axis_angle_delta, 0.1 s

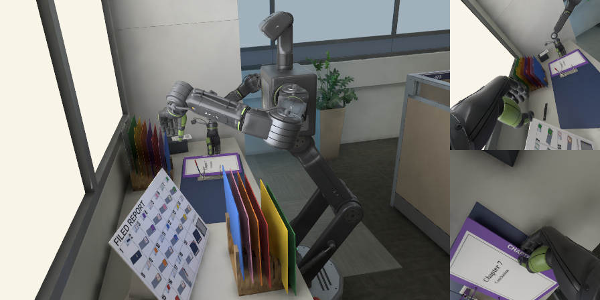R 354 -383 30, 4 83 -56, 0 -56 -83, 7, tips 15 36 124, 22 58 126, 4 58 126, -13 59 123, -27 57 110. L 442 272 392, 9 -23 -97, -34 91 -25, 29, tips 15 -25 124, 21 -69 125, 4 -69 125, -12 -70 122, -27 -72 109. Base. Camera 314 1376 775, -2 -92 -38, -100 5 -7

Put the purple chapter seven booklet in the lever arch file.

right position: 0.0 0.0 0.0; rotation: -0.69 0.34 -0.64 0.2; gripper: 1.5; thumb: 0.0 -0.3 0.0; index: -0.1 0.4 -0.1; middle: 0.0 0.6 -0.1; ring: 0.1 0.3 -0.1; little: 0.0 0.7 -0.1
left position: 0.0 0.1 0.0; rotation: -0.83 -0.56 0.03 0.1; gripper: 2.9; thumb: 0.0 0.0 0.0; index: 0.0 0.1 0.0; middle: 0.0 0.0 0.0; ring: 0.0 -0.1 0.0; little: 0.0 0.0 0.0
base: 0.0 0.0 0.0
